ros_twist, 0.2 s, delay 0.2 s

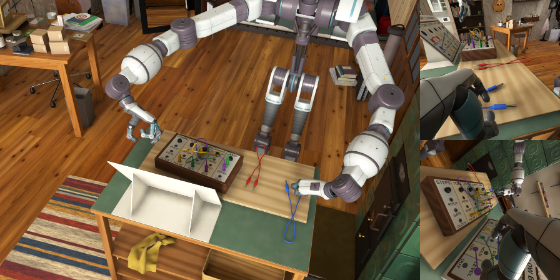R 880 -453 1006, 48 14 -87, -27 96 0, 35, tips 23 20 140, 23 96 142, 9 54 93. L 714 239 840, -43 -7 -90, -17 99 1, 11, tips 24 -36 133, 26 -81 135, 9 -54 93. Base. Camera 1870 211 2044, -71 -26 -66, -38 92 4

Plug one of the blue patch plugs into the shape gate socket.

right_twist: {linear: {x: 0.000, y: 0.000, z: 0.000}, angular: {x: 0.00, y: 0.00, z: 0.00}}
right_gripper: {position: 0.035}
right_thumb: {thumb_x: 0.000, thumb_y: 0.000, thumb_z: 0.000}
right_index: {index_x: 0.000, index_y: 0.000, index_z: 0.000}
right_middle: {middle_x: 0.000, middle_y: 0.000, middle_z: 0.000}
left_twist: {linear: {x: -0.020, y: -0.011, z: -0.012}, angular: {x: -0.01, y: 0.00, z: -0.18}}
left_gripper: {position: 0.011}
left_thumb: {thumb_x: 0.000, thumb_y: 0.000, thumb_z: 0.000}
left_index: {index_x: 0.000, index_y: 0.000, index_z: 0.000}
left_middle: {middle_x: 0.000, middle_y: 0.000, middle_z: 0.000}
cmd_vel: {linear: {x: 0.000, y: 0.000}, angular: {z: 0.00}}
